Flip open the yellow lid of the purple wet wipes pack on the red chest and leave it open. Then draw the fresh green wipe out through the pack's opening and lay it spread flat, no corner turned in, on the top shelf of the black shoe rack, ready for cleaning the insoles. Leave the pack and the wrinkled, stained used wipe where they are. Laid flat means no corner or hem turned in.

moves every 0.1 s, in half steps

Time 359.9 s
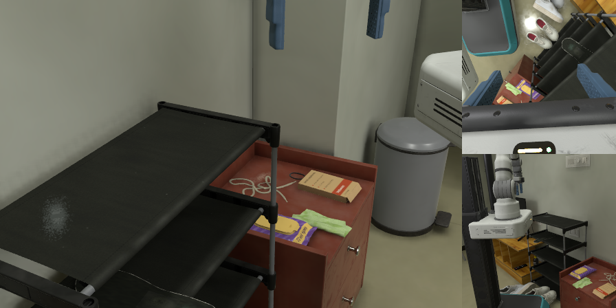C528 R525543400500600500404500471110e594427425

R500500500500500500460
R501508522500496500460
R503520557500488500460
R505532587500484500460
R505538601500482500460
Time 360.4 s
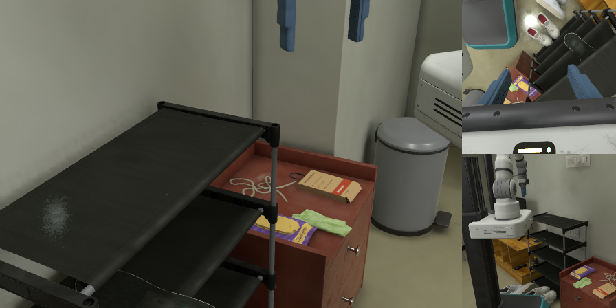C528 R525548412500600500407500463078e593427428

R507540606500480500462
R506540608500478500500
R506540608502478500500
R504540607502478500500
R506540608502478500500
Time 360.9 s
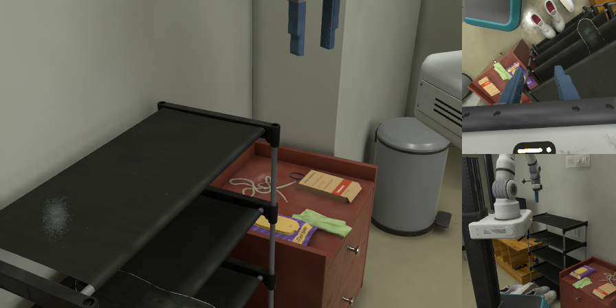C528 R527558440500600499416500446044e588429437

R506540610502480500500
R506540610502480500500
R504540607502478500500
R504540607502478500500
R504540607502478500500
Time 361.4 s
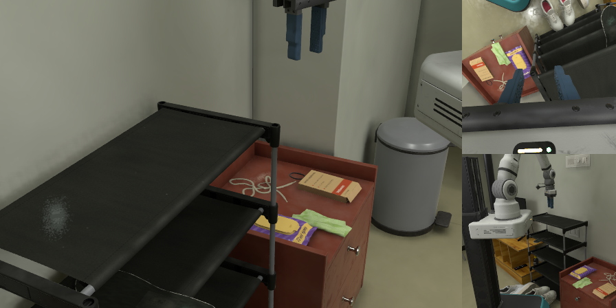C528 R529569468500600500428500431044e580433450

R504540609502480500500
R506540610502480500500
R506540610500478500500
R504540607500478500500
R504540607502478500500
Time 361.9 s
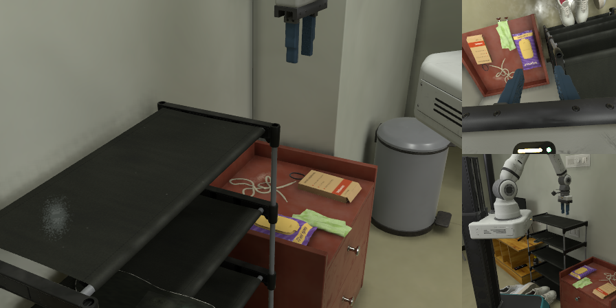C528 R530579496500600499442499419044e573441467

R504540607502480500500
R504536597502482500500
R504530581502484500500
R501518553502488500500
R501508524
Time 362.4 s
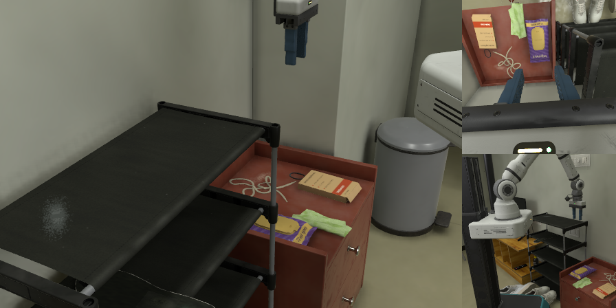C528 R531586516500600499454500411044e570450482

hold
hold
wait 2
R500506500e500506500
R500514500e500514500
R500524500e500524498
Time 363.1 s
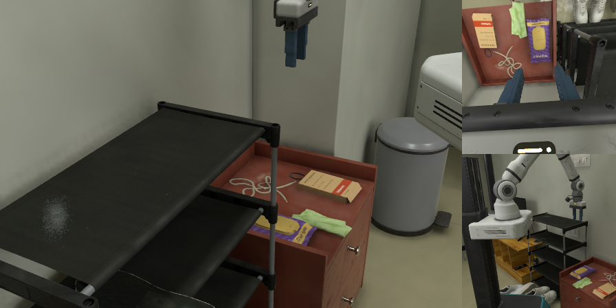C528 R531588516500600500454500411044e570452482

R500528500e500530498
R500534498e500536498
R500542500e500540500
R500550500e498548502
R500554500e496552503
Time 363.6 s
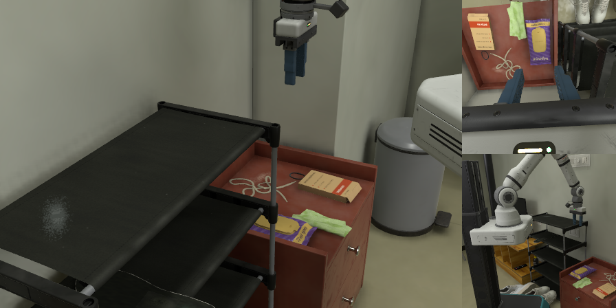C528 R531598516500600500454500411044e570462482

R500550500e498548502
R500546500e498546502
R500544500e500544500
R500544500e500544500
R500542500e500544500
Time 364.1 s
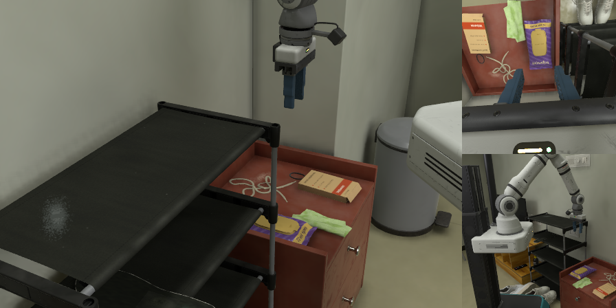C528 R531611516500600500454500411044e569475483

R500542500e500542500
R500542500e500542500
R500540500e500542498
R500542500e500542498
R500542500e500542498
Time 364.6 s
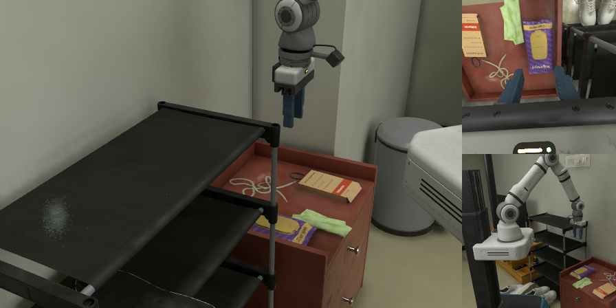C528 R531622516500600500454500411044e570486483

R500544500e500544500
R500542500e500544500
R500542500e500542500
R500540500e500540500
R500540498e500540500
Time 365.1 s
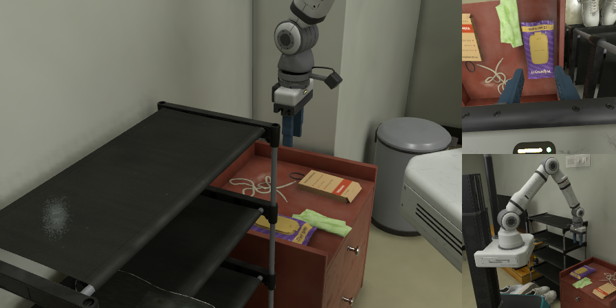C528 R531633516500600500454500411044e569497483

R500540498e500540500
R500540500e500540500
R500540500e500540500
R500540500e500540500
R500540500e500540500
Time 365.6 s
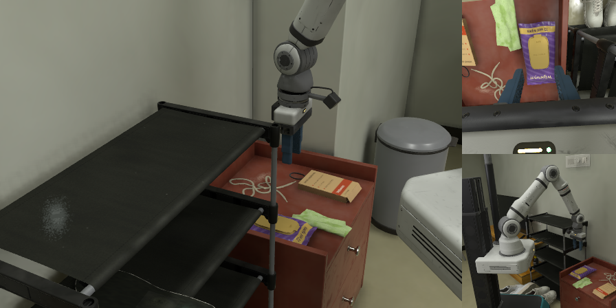C528 R531644516500600500454500411044e569507483

R500538500e502540498
R500544500e500544500
R500544500e500544500
R500544500e500544500
R500540500e502542498
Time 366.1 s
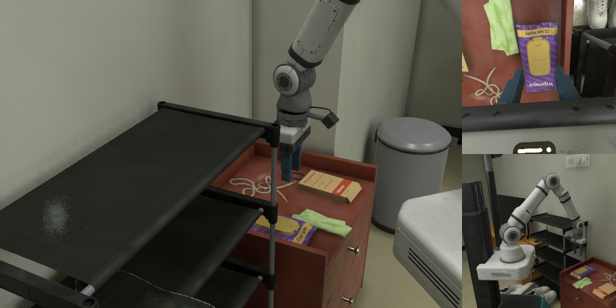C528 R531655516500600500454500411044e569519483

R500542500e502544500
R500546500e500544500
R500544500e500544500
R500544500e500544500
R500542500e500544500
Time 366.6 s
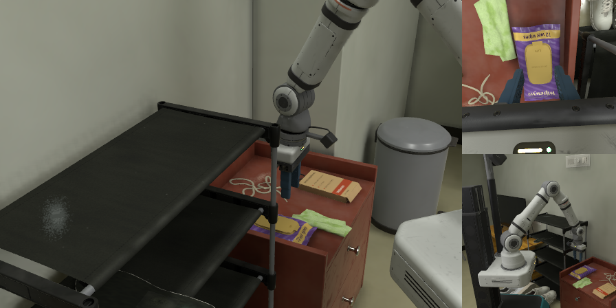C528 R531666516500600500454500411044e570530483

R500542500e500542500
R500536500e502538498
R500530500e504534497
R500524500e504528497
R500516500e502518498
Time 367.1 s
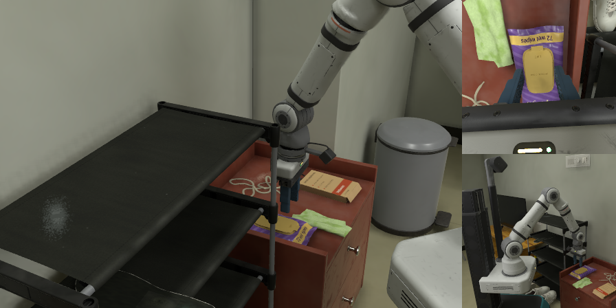C528 R531675516500600500454500411044e570540482

R502508500e500510500
hold
hold
R502506498500500500490
R515532492
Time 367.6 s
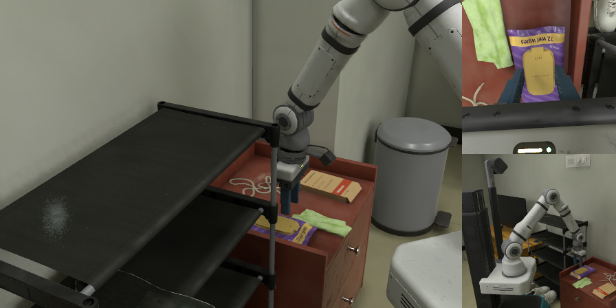C528 R531677516500600500454500411044e570541482

R528558487500502500500
R532564486
R528554487500502500500
R517532492
hold
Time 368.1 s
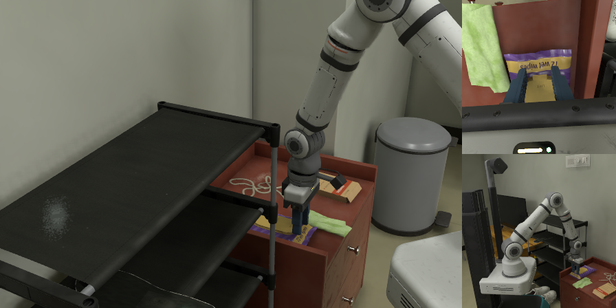C528 R538690513500600500453500412034e567547487

hold
hold
R500502500
R500504500
R500508500
R500510500
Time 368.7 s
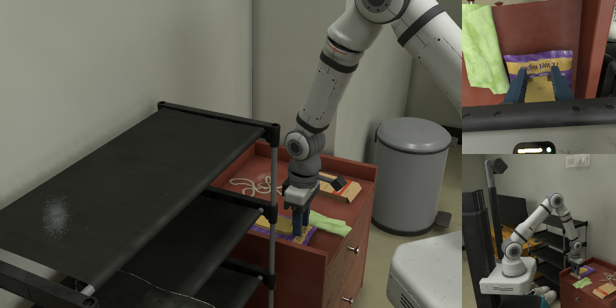C528 R538691513500600500453500412034e566547487

R500512500
R500500500
hold
hold
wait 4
R502498498
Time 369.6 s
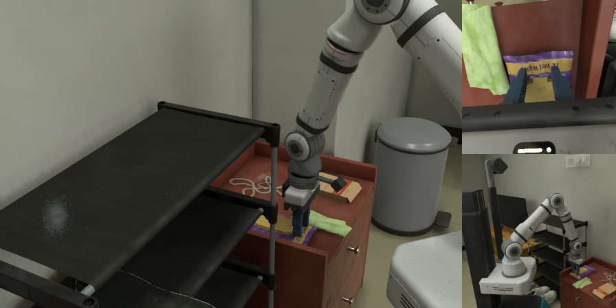C528 R538691513500600500453500412034e566548487

R504498499
R504500499
R502504498
R500506500
R500500500
hold
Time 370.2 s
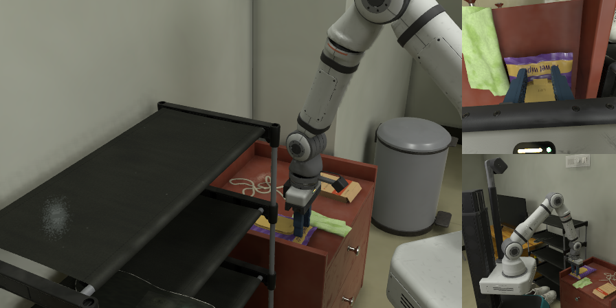C528 R538691513500600500453500412034e567547487

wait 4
R500500500500500500495
hold
hold
R500498500500500500495
hold
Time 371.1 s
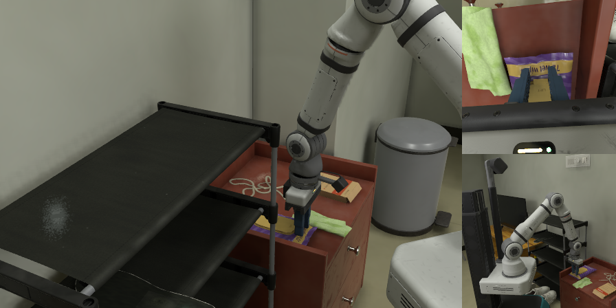C528 R538691513500600500453500412025e567547487

R500500500500500500495
hold
R500500500500500500495
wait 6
R500496500
R500492500
R498486500
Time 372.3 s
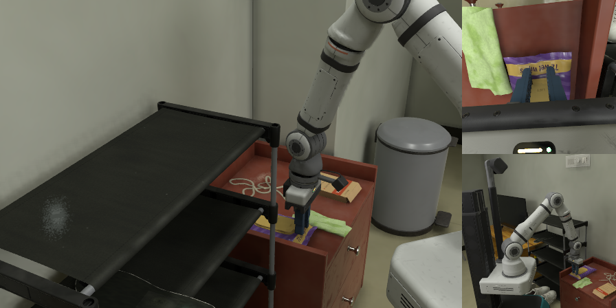C528 R538690513500600500453500412021e567547487

R498478500
R496468501
R494462503
R487456506
R483452510
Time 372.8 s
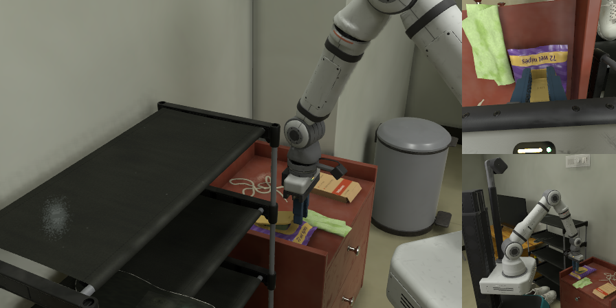C528 R537682514500600500453500412022e570542484

R478450513
R472452515
R468456516
R468462516500500500510
R478478511500500502508
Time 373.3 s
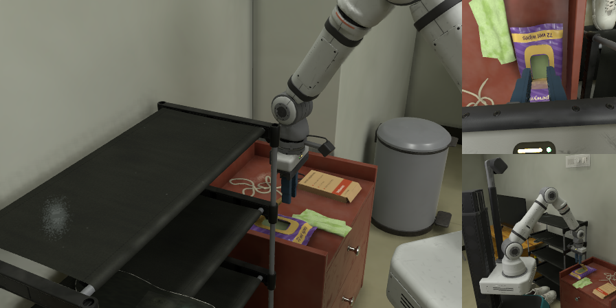C528 R530670517501600500452500412023e573538480

hold
hold
R502504500
R511520495
R517538492
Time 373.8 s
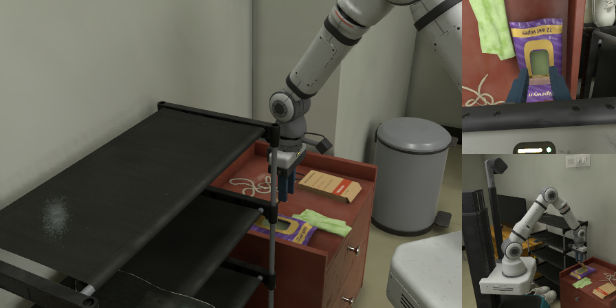C528 R529671518500600500452500412030e572538481

R507532495
R492512503
R474488515
R463472519
R455466522500492500500
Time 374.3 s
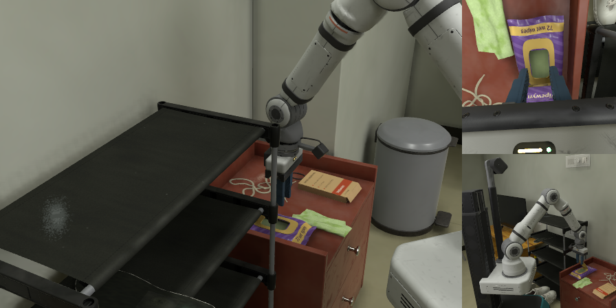C528 R526672519500600500452500412030e570541482

R453472524500484500500
R452484528500474500500
R450492528500466500500
R448508528500462500500
R448522528500460500500
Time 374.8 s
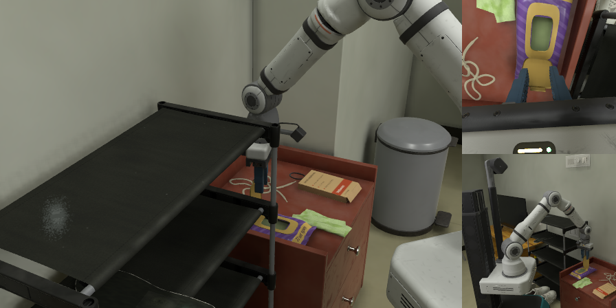C528 R513669526500600500475500403030e565546484

R453540524502460500500
R461546519502462500500
R485534508500464500500
R508514497500466502500
R522500489500466502500
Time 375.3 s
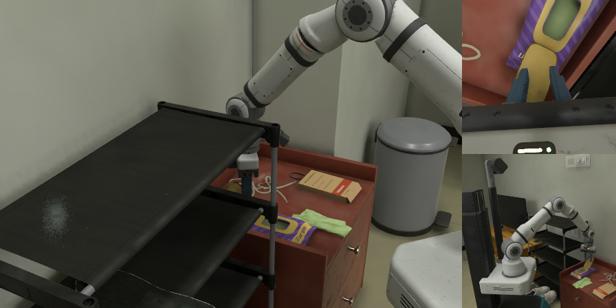C528 R507677530500600500509500400030e559555487

R526500487500462500500
R526500487500460500500
R526500485500460500500
R526502485500460500500
R526504487500460500500
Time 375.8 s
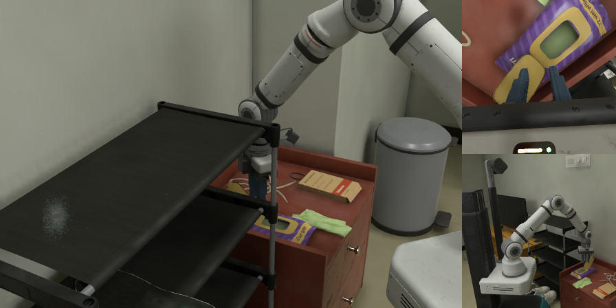C528 R513677526500600500543500410030e562551486

R524504489500460500500
R524506489500460500500
R523510491500460500500
R523510491500462500500
R523510491500462500500
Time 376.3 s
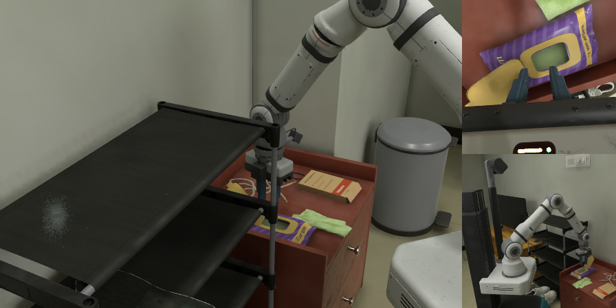C528 R520679524500600500572500431030e564548486

R521508491500462500500
R519508492500466500500
R515506494500474500500
R508504497500484500500
R504500499
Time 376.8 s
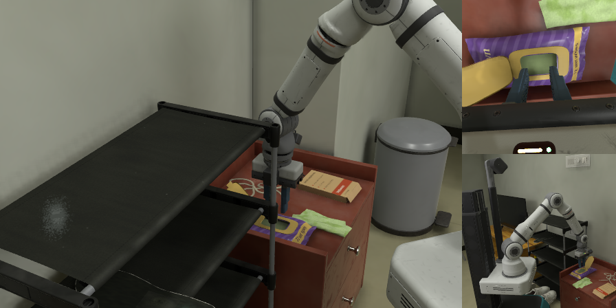C528 R524681522500600500588500452030e565547486

hold
hold
R498522500
R498542500
R498546502
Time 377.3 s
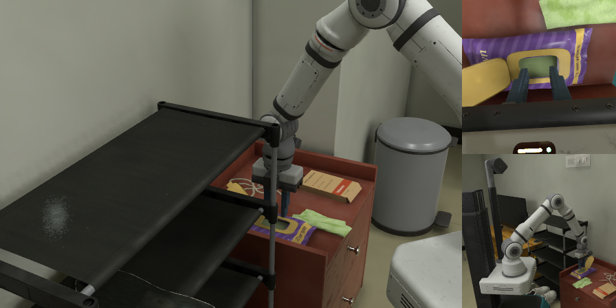C528 R524685522500600500588500453030e564550487

R500534502
R500528500
R500526500
R500514500
hold
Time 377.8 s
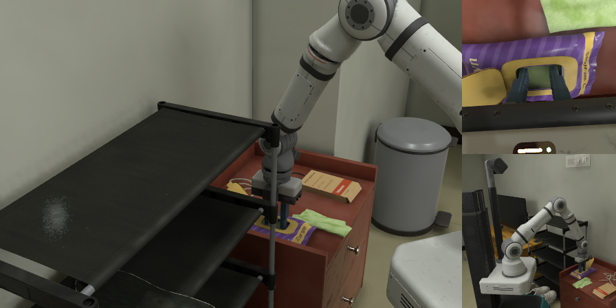C528 R524693522500600500588500453030e561555490

hold
R500500500
hold
R500504500
R500508500
R500510500
R500510500
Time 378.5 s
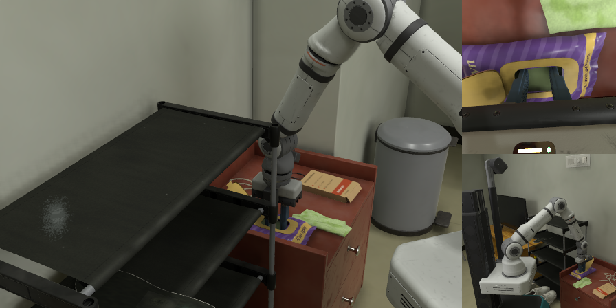C528 R524694522500600500588500453030e560556490

R500510500
R500500500
hold
hold
hold
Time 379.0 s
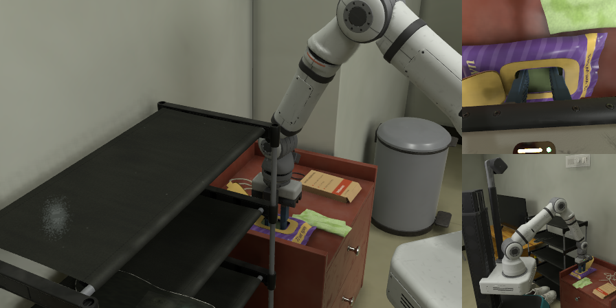C528 R524694522500600500588500453030e560556490

hold
hold
hold
R500502500
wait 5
R500500500500500500490
R500500500500500500490
R500502500500500500490
R500502500500500500490
R500500498500500500490
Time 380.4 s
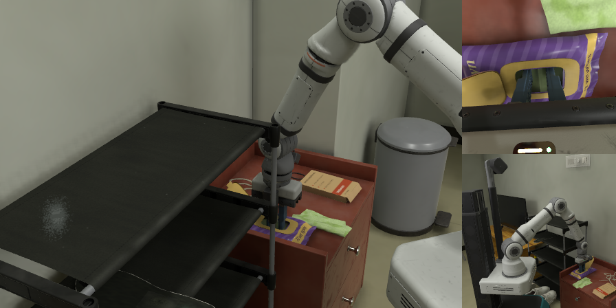C528 R524694522500600500588500453020e560556490

R500500498500500500490
R500502500500500500492
R500502500500500500495
hold
hold
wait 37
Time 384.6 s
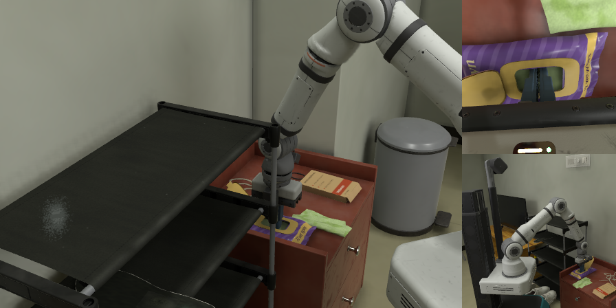C528 R524694522500600500588500453002e560556490

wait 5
R497486494
R494472487
R490460485
R490456487
R487448488
